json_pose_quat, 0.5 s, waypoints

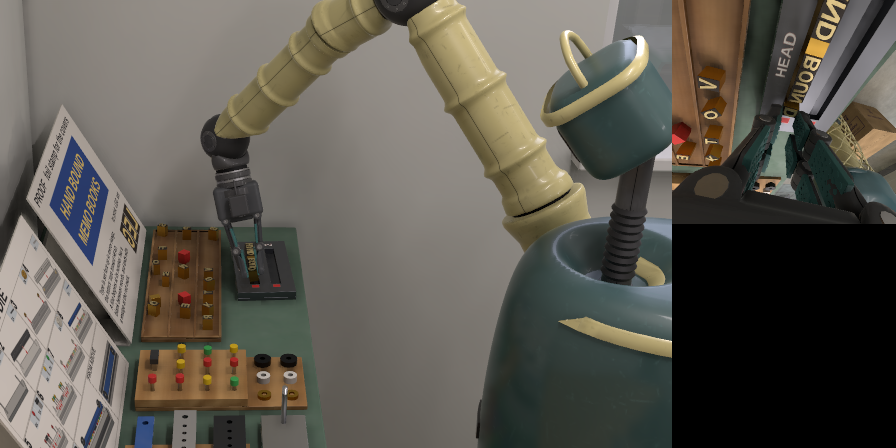R 632 -397 54, -30 28 -91, -93 -32 20, 16. Base. Camera 214 1326 997, 14 -89 -43, -98 -18 5
{"arm": {"position": [0.632, -0.397, 0.054], "rotation": [0.024, -0.786, 0.582, 0.206], "gripper": 0.016}, "base": [0.000, 0.000, 0.000]}

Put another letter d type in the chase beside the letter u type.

{"arm": {"position": [0.627, -0.401, 0.048], "rotation": [0.093, -0.799, 0.573, 0.158], "gripper": 0.000}}
